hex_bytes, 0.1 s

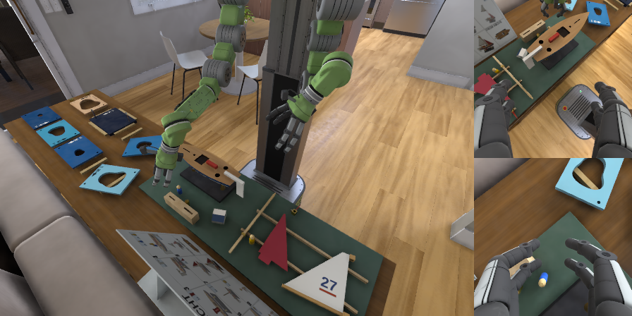R -295 640 552, -41 91 -9, -21 0 98, 39, tips 18 -28 147, 18 27 146, -18 27 146, -18 -27 146. L 133 468 603, -55 83 -3, -12 -4 99, 126, tips 18 74 147, 18 -74 147, -18 -74 147, -18 74 147. Base. Camera 1452, 0 70 72, 100 1 0

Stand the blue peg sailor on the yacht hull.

77F7D07C07C4801884B08800800800800800800800800800800800800800800800800800800000800800800800800800800800800800800800800800800
